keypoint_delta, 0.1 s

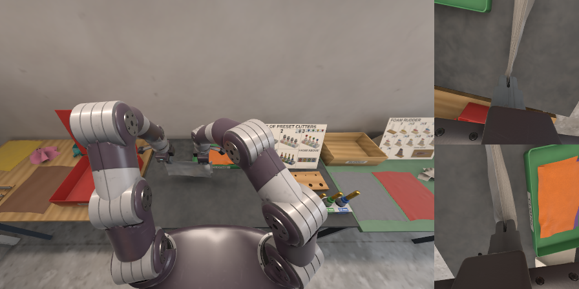R -63 613 430, -1 99 14, -1 -14 99, 2. L -244 611 434, 0 99 14, 0 14 -99, 2. Base. Head 0 48. Camera 838, 0 74 67, 100 0 0

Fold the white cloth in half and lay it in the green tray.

R524499512502498512502498503 L524499513500498512500498503 B500500500
